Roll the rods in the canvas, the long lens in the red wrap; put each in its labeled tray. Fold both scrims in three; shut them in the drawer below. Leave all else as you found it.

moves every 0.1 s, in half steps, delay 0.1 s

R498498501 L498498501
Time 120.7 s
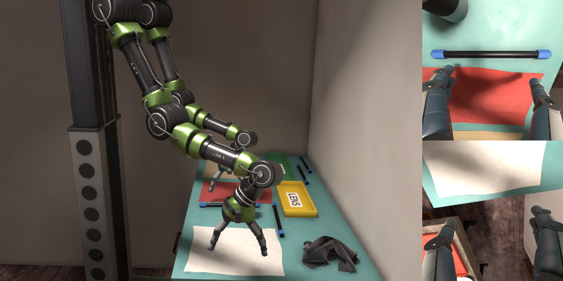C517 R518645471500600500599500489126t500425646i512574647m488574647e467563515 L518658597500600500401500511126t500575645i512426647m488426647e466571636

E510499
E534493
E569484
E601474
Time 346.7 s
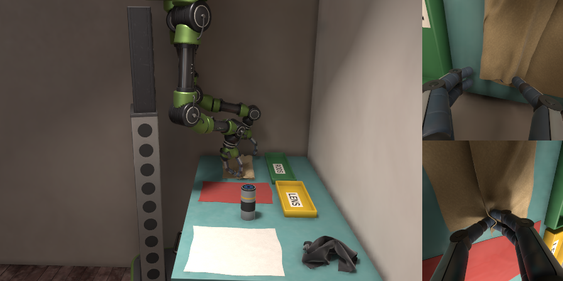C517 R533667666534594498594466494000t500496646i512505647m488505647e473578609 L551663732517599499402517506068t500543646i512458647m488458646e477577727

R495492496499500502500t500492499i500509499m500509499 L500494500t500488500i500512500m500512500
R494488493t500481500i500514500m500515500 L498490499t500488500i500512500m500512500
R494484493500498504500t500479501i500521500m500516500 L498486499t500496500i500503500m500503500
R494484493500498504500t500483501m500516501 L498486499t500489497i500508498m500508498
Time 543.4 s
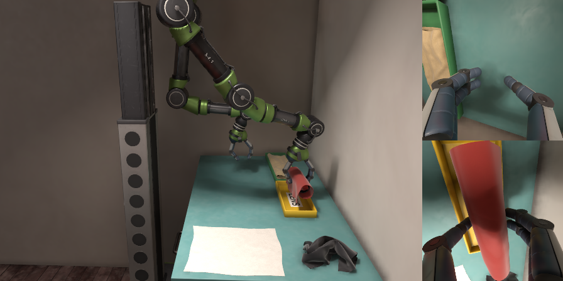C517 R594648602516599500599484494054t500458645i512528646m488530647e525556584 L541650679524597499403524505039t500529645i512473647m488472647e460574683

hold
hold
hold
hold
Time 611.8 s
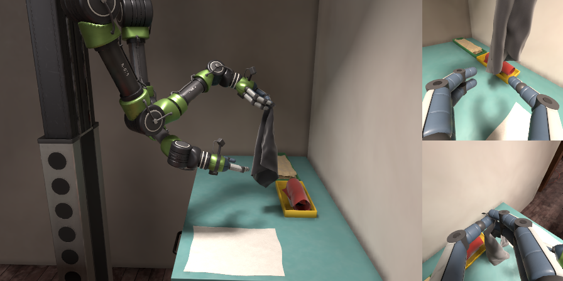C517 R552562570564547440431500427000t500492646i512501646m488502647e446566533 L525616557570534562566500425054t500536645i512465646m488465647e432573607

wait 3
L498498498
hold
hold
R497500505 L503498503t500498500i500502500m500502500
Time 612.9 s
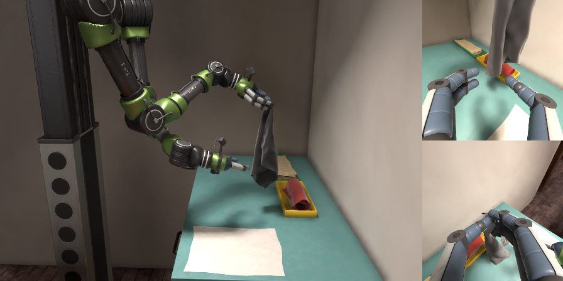C517 R552563572564547440432500427000t500492646i512501646m488502647e447565535 L527615558571534562566500425044t500531645i512469646m488469646e432573607

R501508533 L529486520502502498500
R499508533 L529486522
R499508533 L529486520502502498500t500502500m500498500
R499508533 L529486520502502498500
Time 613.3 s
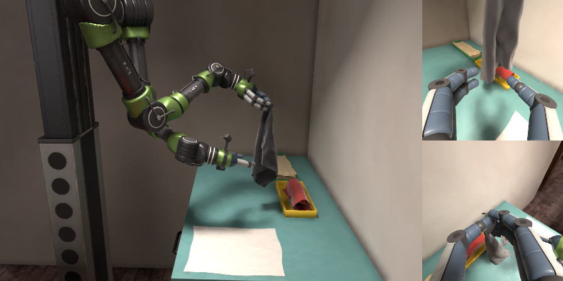C517 R552564578564547440431500427000t500492646i512501646m488502647e448564538 L533613562571533562565500424049t500534646i512467647m488468647e432573609

R498508531 L529486520502504498500
R499510533 L529486522
R498508531 L529486520
R500506527 L524488515502502498500
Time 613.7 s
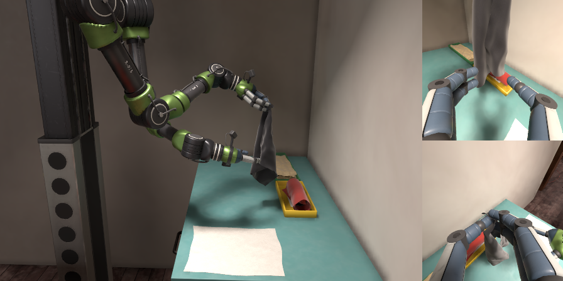C517 R552566584564547439431500427000t500492646i512501646m488502647e449562541 L538611566573532561564500423050t500534645i512467647m488467647e432573610

R500504518 L517492511
L508494507
hold
L498498500
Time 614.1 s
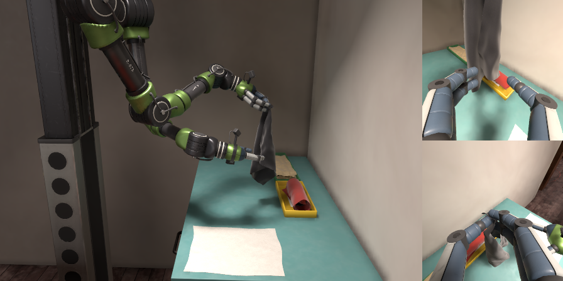C517 R553567586564547439431500427000t500492646i512501646m488502647e450561543 L540610567573531560564500423050t500534645i512467647m488467647e432573610

hold
hold
hold
hold
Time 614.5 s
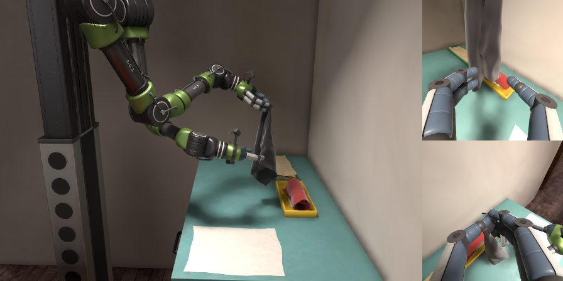C517 R553567586564547440432500427000t500492646i512501646m488502647e450561543 L540610567573531560564500423050t500534645i512467647m488467647e432573610

hold
hold
hold
hold
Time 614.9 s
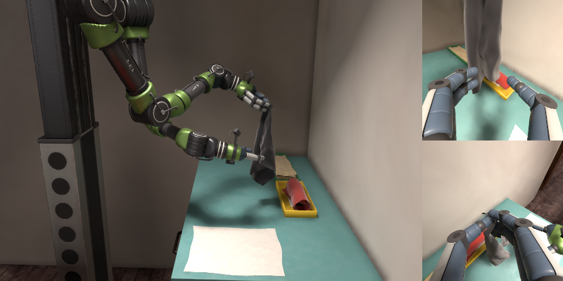C517 R553567586564547440432500427000t500492646i512501646m488502647e450561543 L540610567573531561564500423050t500534645i512467647m488467647e432573610

hold
hold
hold
hold
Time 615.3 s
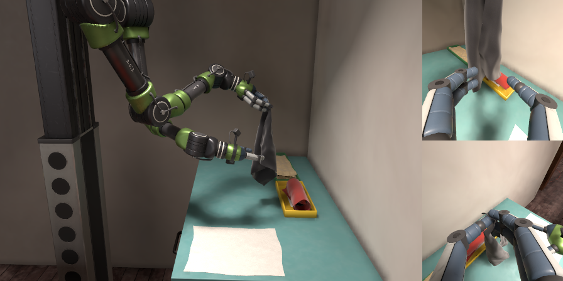C517 R553567586564547440432500427000t500492646i512501646m488502647e450561543 L540610567573531561564500423050t500534645i512467647m488467647e432573610

hold
hold
hold
hold
hold
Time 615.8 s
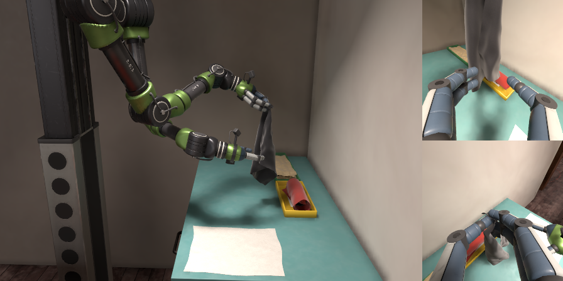C517 R553567586564547440432500427000t500492646i512501646m488502647e450561543 L540610567573531561564500423050t500534645i512467647m488467647e432573610

hold
hold
hold
hold
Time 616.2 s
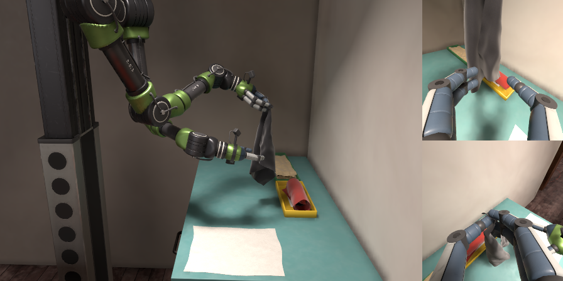C517 R553567586564547440432500427000t500492646i512501646m488502647e450561543 L540610567573531561564500423050t500534645i512467647m488467647e432573610

hold
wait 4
L502500502
L508504507
L515508513
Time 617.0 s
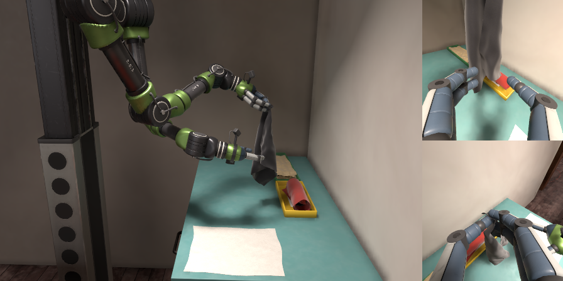C517 R553567586564547440432500427000t500492646i512501646m488502647e450561543 L541610567573531561564500423050t500534645i512467647m488467647e432573610

L522510518
L527512521
L527512523
L527514523
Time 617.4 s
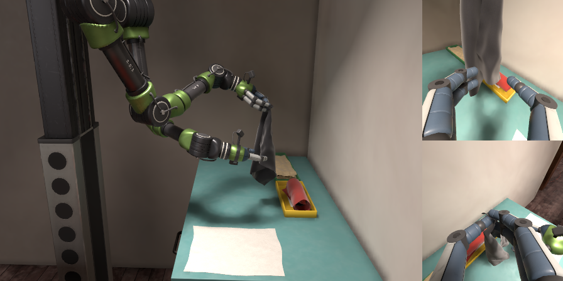C517 R553567586564547440432500427000t500492646i512501646m488502647e450561543 L545612571573531561564500423050t500534645i512467647m488467647e434573609

L527512523
L527514523
L527512523
L522510518
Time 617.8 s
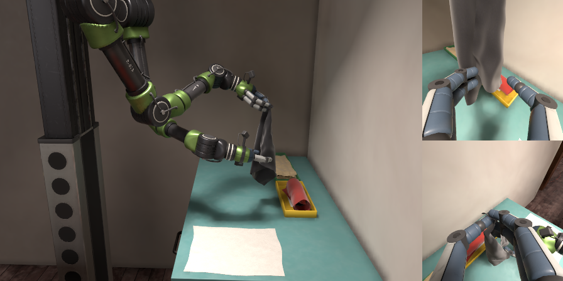C517 R553567586564547440432500427000t500492646i512501646m488502647e450561543 L550615575573531561564500423050t500534645i512467647m488467647e435573609

L515508513
L508504507
hold
hold
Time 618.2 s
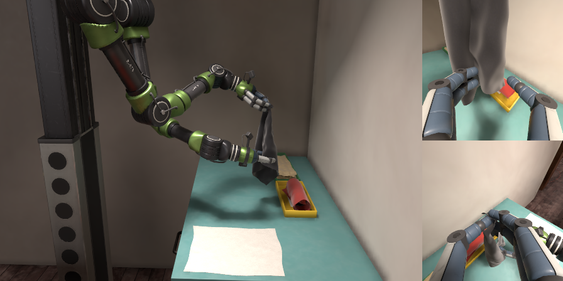C517 R553567586564547440432500427000t500492646i512501646m488502647e450561543 L553616577573531561564500423050t500534645i512467647m488467647e436573609

hold
hold
hold
hold
